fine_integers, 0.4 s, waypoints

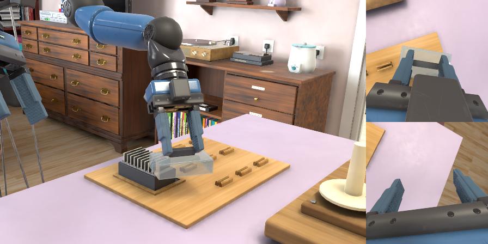R 585 -228 207, 59 2 -81, 44 -85 30, 94. L 684 31 110, 48 -31 -82, -54 -84 0, 49. Camera 1096 -549 378, -56 78 -30, 81 59 4
58512,-22844,20736,27361,7917,8950,9400,68412,3066,10999,27292,-8049,8594,4895

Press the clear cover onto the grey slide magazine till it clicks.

58537,-22865,20713,27361,7911,8943,9400,62713,3500,13062,21917,-15802,6840,4109
